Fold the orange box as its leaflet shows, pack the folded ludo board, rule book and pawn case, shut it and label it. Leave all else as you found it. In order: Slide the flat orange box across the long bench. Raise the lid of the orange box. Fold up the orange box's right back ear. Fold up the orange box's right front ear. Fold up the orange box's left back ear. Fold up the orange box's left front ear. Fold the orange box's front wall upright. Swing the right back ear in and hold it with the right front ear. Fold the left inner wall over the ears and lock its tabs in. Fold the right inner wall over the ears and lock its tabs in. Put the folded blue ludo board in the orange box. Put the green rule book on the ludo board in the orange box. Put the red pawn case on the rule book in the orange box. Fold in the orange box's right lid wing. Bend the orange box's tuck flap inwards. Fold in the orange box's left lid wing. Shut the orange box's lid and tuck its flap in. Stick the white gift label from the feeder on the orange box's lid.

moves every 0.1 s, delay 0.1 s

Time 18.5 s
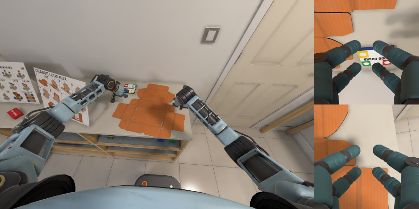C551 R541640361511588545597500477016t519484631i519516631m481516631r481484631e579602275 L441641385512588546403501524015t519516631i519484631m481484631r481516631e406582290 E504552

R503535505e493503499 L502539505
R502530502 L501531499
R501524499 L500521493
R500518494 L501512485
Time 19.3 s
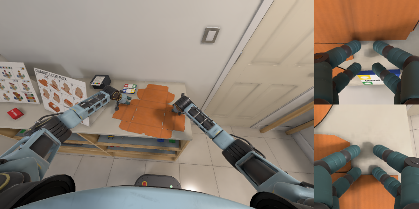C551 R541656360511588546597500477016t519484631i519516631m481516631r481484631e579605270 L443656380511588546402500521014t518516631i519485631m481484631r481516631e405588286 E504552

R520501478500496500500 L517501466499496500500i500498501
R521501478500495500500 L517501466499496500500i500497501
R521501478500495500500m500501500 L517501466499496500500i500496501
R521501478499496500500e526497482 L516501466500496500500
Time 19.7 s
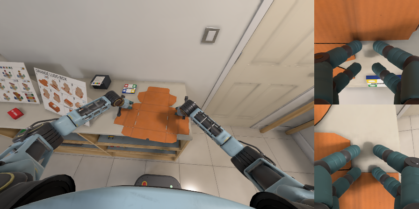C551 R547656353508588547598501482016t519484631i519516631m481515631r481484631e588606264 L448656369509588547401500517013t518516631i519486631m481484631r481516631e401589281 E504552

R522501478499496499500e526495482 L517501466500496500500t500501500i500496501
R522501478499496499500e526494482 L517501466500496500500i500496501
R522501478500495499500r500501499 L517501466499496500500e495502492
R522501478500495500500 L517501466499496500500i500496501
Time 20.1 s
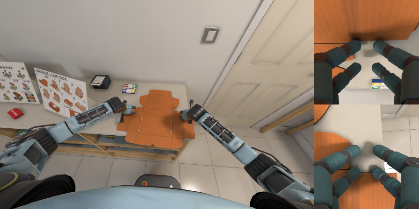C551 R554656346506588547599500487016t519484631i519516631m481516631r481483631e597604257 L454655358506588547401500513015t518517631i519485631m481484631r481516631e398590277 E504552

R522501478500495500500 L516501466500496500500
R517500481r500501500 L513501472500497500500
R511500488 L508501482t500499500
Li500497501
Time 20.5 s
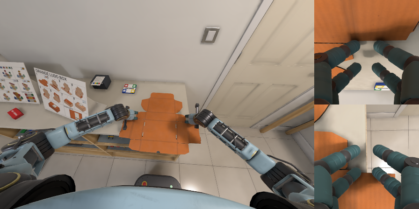C551 R560656339504588547600500492016t519484631i519516631m481516631r481484631e603601251 L458655348505588547400501508017t518517631i519483631m481484631r481516631e397591275 E504552

hold
hold
R500491509499501505500t500494500i500506500m500506500r500495500 L507489496
R499482519498503510500t500483500i500517500m500517500r500481500 L514478492i500498501
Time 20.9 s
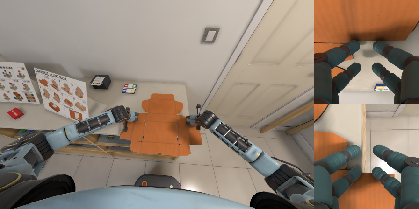C551 R561656339503588547600501492017t519484631i519516631m481516631r481484631e603601251 L459655347504588547400501508016t518516631i519483631m481484631r481516631e397591275 E504552

R498481526498504516500r500482500 L524477480i500499501
R497486526497505519500r500488500 L531486467i500502500
R496492524497506521500r500496500 L536495457
R496494524497507522500 L537498454
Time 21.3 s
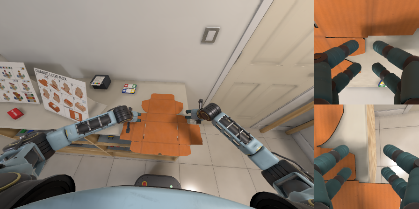C551 R560651347489589544597518487048t519468631i519532631m481532631r481467631e601601255 L467649339504588547400501508017t518516631i519482632m481484631r481516631e399593275 E504552

R496495523497507523500 L538500453
R496495524497506522500 L538499453
R496495523497506522500 L538499453
R496495523497506522500 L538499453
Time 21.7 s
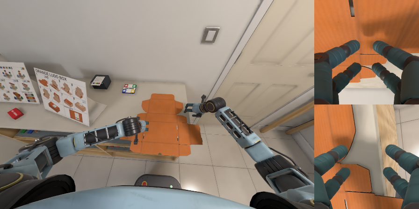C551 R558649356469585542588543478050t519467631i519533631m481533631r481467631e598601260 L480649323504588547400501508016t518516631i519483632m481484631r481516631e406600274 E504552

R496495523497507522500 L537499453
R495496523497507522500 L537500454
R495496523497507522500 L533504458500501500500
R495498523498506521500 L527510465
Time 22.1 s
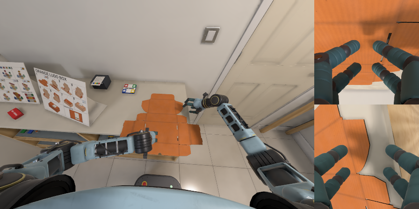C551 R556648364450576542571563469050t519467631i519533631m481533631r481467631e592602266 L493649307504588547400501508016t518516631i519483632m481484631r481516631e416607272 E504552

R496505519498506518500 L517517477
R496513514499504514500 L508520488
R497512508499503509500 L502519495e502501499
L500516498
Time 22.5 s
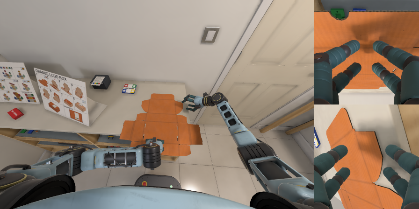C551 R555650371438565543555576464050t519467631i519533631m481533631r481467631e586601272 L498654300504588547400500508016t518516631i519483632m481484631r481516631e420610270 E504552

hold
L499505499
Li500500499
hold
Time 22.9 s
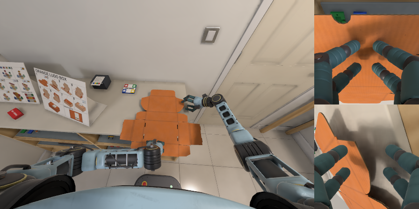C551 R554651371437564544552577463050t519467631i519533631m481533631r481467631e585601272 L498658299504588547400501508016t518516631i519484631m481484631r481516631e420610270 E504552

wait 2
Lt500501500
R499499499
R498499499 Li500500501
hold
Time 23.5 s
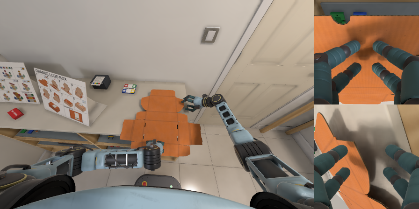C551 R554651371437564544553577463050t519467631i519533631m481533631r481467631e585601272 L498658299504588547400500509015t518516631i519484631m481484631r481516631e420610270 E504552

hold
hold
R486499500
R472499501
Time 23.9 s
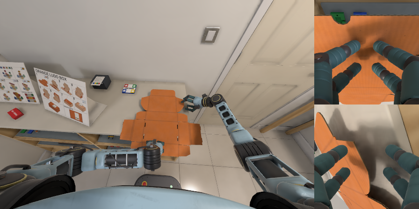C551 R554651371437564544553577463050t519467631i519533631m481533631r481467631e585601272 L498658299505588547400501509016t518516631i519484631m481484631r481516631e420610270 E504552

R461499502
R461499502e488502505 L499499500
R472498501 L498489503
R486498500 L498478510501500500500
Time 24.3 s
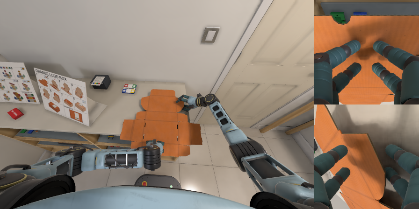C551 R542651372437564544553577463050t519467631i519533631m481533631r481467631e581602273 L498658299505588547400501509016t518516631i519484631m481484631r481516631e420610270 E504552

L498475524505500500500
L499479539509500500500
L499486550513500499500
L499492555515499499500
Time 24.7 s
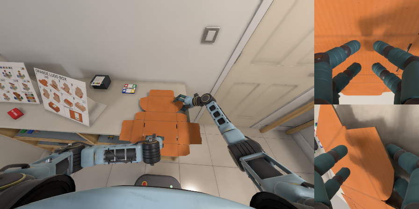C551 R540651372437564544553577463050t519467631i519533631m481533631r481467631e581602273 L498650309505585552400500509016t518516631i519484631m481484631r481516631e419607274 E504552

L498504547514500499500
L499514535511500499500
L499520520
R499499498501500500500 L499519508
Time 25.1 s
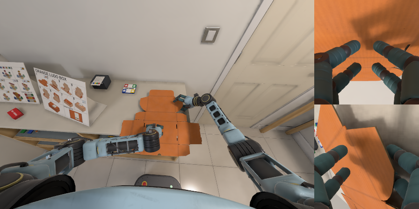C551 R540651372437564544553577463050t519467631i519533631m481533631r481467631e581602273 L498652325505577564400500508016t518516631i519484631m481484631r481516631e420606276 E504552

R497498495507500502500 L499513501
R494496492514499505500 L499509499i500499500
R492495490520499507500m500498500
R491494490522498507500m500497500
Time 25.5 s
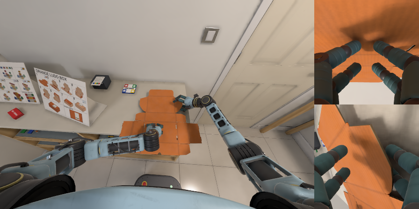C551 R539650371435557549550582472050t519467631i519533631m481535631r481467631e581606268 L498654327506575565400501508015t518516631i519485630m481484631r481516631e420606276 E504552

R491491489522497506500m500496500 Lt501499501i500498501
R492488488521495505500 Lt501499500i500501500m500504499r500496499
R492486487521494504500m500495500 Lt501496499i500507498m500509497r500491497
R492485487521493503500m500494500 Lt500495499
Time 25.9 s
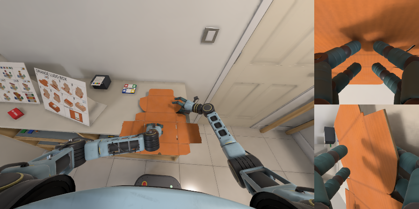C551 R536647368429539559545589496050t519467631i519533631m481536631r481467631e579611260 L498654327506575565400501508015t518516631i519485630m481486631r481514631e420607277 E504552

R492483486522492502500 Lt500496499m500505498r500495498
R492483485522492502500m500493500 L498507499i500505499m500501500r500499500
R493483484521491501500m500492499 Lt501499500i500503500m500497501r500502501
R494485484521491500500m500491499 Lt501500500i500501500m500496501r500504501
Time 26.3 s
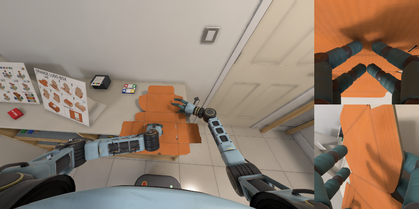C551 R534641363423522560543587524050t519467631i519533631m481536631r481467631e577614255 L498654326506575565400501508011t518514630i519487629m481492629r481508629e420606276 E504552

R494486484521490500500 Li500500501m500496501r500504501
R494486483521490500500m500491499 Lt501501501m500496501r500504501
R495487482521490499500 Li500499501
R495488482520490497500 Li500501501m500499500r500501500
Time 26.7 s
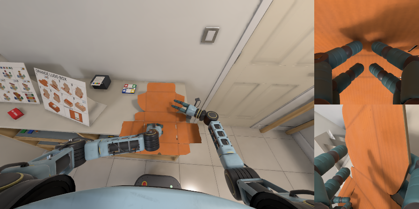C551 R532636358416508554539578549050t519467631i519533631m481534631r481467631e575615253 L498654327506575565400501508011t518514630i519487629m481487630r481512630e420606276 E504552

R496490481520490496500
R497491481520489495500 Li500500501
R498491481520489494500 Lm500499501r500501501
R498492481520489494500 Li500499501
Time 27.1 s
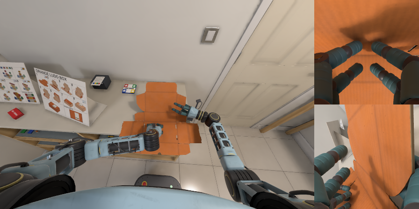C551 R532633351411500545536561571051t519467631i519534631m481532631r481467631e575615252 L498654327506575565400501508011t518514630i519487629m481487630r481513630e420606276 E504552

R498493480519490494500 Lt501502501
R498494479519490494500 Lm500499500r500501500
R499496478520490494500m500496500
R499497477520490493500i500499499
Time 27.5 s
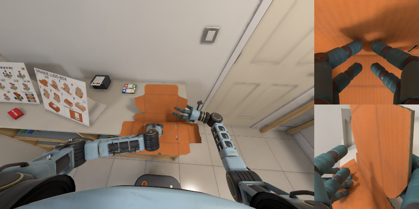C551 R531630344406498534530540587051t519467631i519534631m481531631r481467631e577615251 L498654327506575565400501508011t518514630i519487629m481486631r481514631e420606276 E504552

R499498476520490493500m500497500 Li500498501
R499499476520490493500
R500500476520491494500i500499500
R500502476521492495500i500500501m500497499
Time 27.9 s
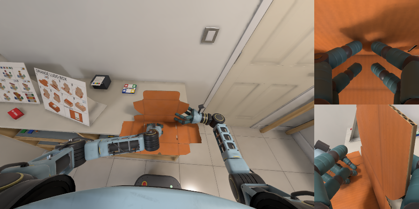C551 R531630336403499522522515596050t519467631i519533630m481532631r481467631e579615248 L498654327506575565400501508011t518513630i519486629m481485631r481514631e420606276 E504552

R499504476521493496500 Lt501503501
R499508476522494496500m500497499 Lr500501500
R499510476522495497500
R499511476522495497500m500497500 Li500499501
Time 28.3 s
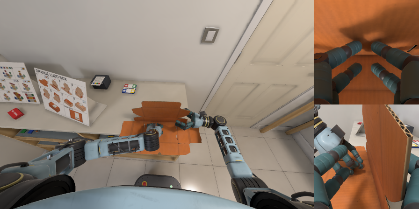C551 R531632328401500515515488598050t519467631i519533631m481533631r481467631e579616244 L498654327506575565400501508011t518513630i519486629m481485631r481515631e420606277 E504552

R499511476522495497500 Lt501502501i500500501m500501500r500499500
R498510477521495497500 Lr500498500
R498507484515497498500
hold
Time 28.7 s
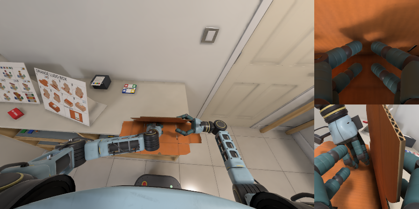C551 R531635320400500509509463592050t519467631i519533631m481533631r481467631e579617240 L498654327506575565400501508011t518513630i519486629m481486630r481514631e420606277 E504552

R499501497
Rm500496499 Li500499501m500499500r500501500
hold
hold
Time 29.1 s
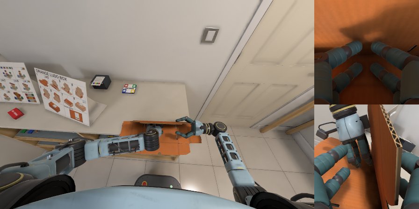C551 R531636318400500509508459591050t519467631i519533631m481533631r481467631e579617240 L498654327506575565400501508011t518513630i519486629m481486630r481514631e420606277 E504552

Lt501503501
R500498504496500500500 Lr500501500
R501494511489502501500
R501491518483503502500
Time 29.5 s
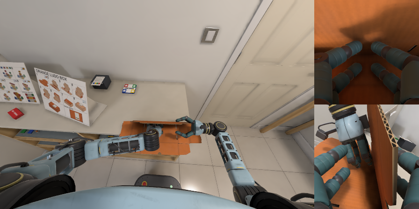C551 R531635320400500509508464593050t519467631i519533631m481532631r481467631e579617241 L498654327506575565400501508011t518513630i519486629m481485631r481515631e420606277 E504552

R501490521479504503500 Lt501502501
R501490522478504503500m500498500 Li500500501m500501500r500499500
R501490522478505503500
R502490523478505503500e504496511
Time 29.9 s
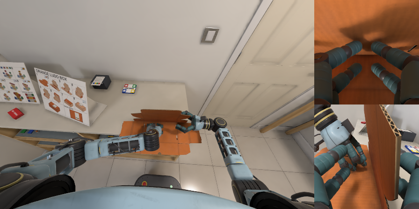C551 R532632328401499514514488598050t519467631i519533631m481532631r481467631e579616246 L498654327506575565400501508011t518513630i519486629m481486630r481515631e420606277 E504552

R502492522479506504500
R503495522479507504500m500499500 Li500499501
R503498522480508505500 Lm500499500
R503499522480509505500 Lr500501500
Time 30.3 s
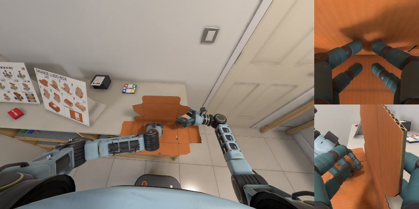C551 R533630336402499521521514597050t519467631i519533631m481532631r481467631e580615249 L498654327506575565400501508011t518513630i519486629m481486630r481514631e420606277 E504552

R503500522480510506500
R503500521480510506500
R504501521480510505500m500500501 Lt501503501
R506503521480509503500
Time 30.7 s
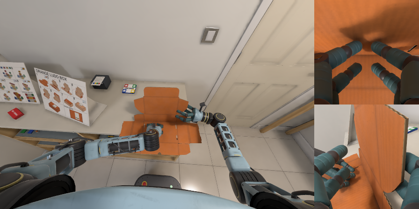C551 R534630343405498532529539588050t519467631i519533631m481532631r481467631e579615251 L498654327506575565400501508011t518513630i519486629m481485631r481515631e420606277 E504552

R508505521480509501500
R510506520480508500500 Lt501502501
R511507520479508499500m500500499 Lr500499500
R514507519479507498500 Lm500501500
